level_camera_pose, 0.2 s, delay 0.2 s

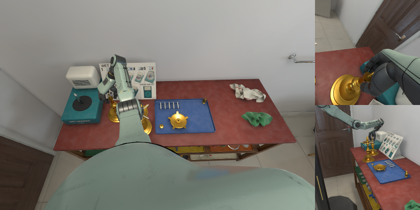R -310 733 531, 0 100 0, -83 0 -55, 32, tips 19 30 149, 31 81 150, 8 82 150, -13 49 79. Base. Head -23 57. Camera 939, 0 84 55, 100 0 0
R422683383500600500417500445032t500500500i500500500m500500500r500500500 B500500500 E500500

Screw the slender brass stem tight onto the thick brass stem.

R423683383500600500416500445024t500505500i500494500m500495500r500500499
